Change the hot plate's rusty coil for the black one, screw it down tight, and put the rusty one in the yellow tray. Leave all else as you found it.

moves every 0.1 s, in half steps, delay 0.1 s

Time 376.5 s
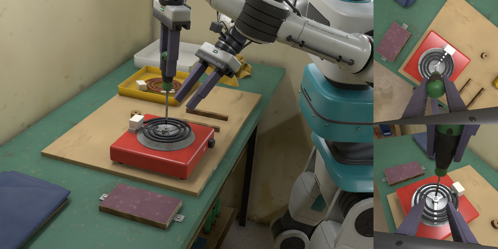C527 R503640548441571462447500585050e541604648 L493614541497600499445499583033e538560483

L500498500500384500500
L501498501500382500500e504488510
L503500500500382500500
L501500499500382500500e504488507
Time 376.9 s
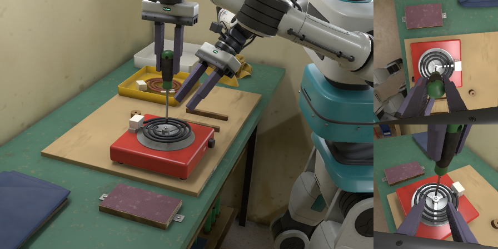C527 R503640548441571462447500585050e541604648 L493614541499600497400499509033e539558484

L500500500500382500500
L501498501500382500500e504488507
L501498501500382500500
L500498500500382500500e506486503
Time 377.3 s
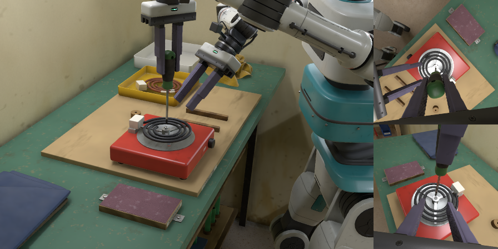C527 R503640548441571462447500585050e541604648 L493614541502600497430499428033e540556486

L500500500501382499500
L500500500500382500500e508484500
L499500501500382500500
L500500503500382500500e510482499
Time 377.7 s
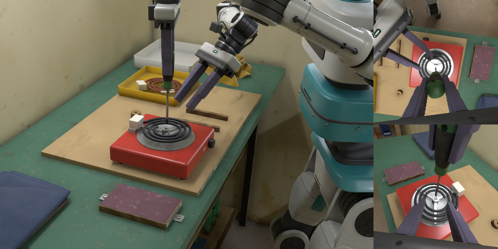C527 R503640548441571462447500584050e541604648 L493614541503600500512499401033e541552486

L500500500500380500500
L500498500500382500500
L500498500500382500500e513478499
L499498501500382500500
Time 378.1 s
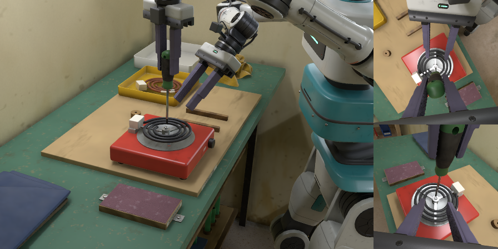C527 R503640548441571462446500584050e541604648 L493614542502600502585499448033e543548485

L500500500500390500500e514476503
L499500499501406501500
L499498499501442501500
hold
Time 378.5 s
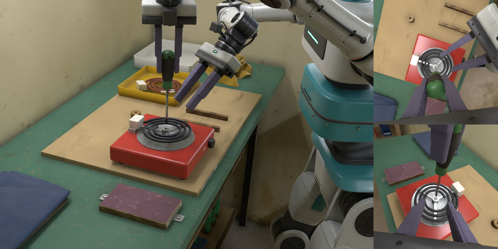C527 R503640548441571462447500584050e541604648 L493614542500600503598500520033e546544486

L500500500
hold
L500502500500498500500
L499512501499486499500
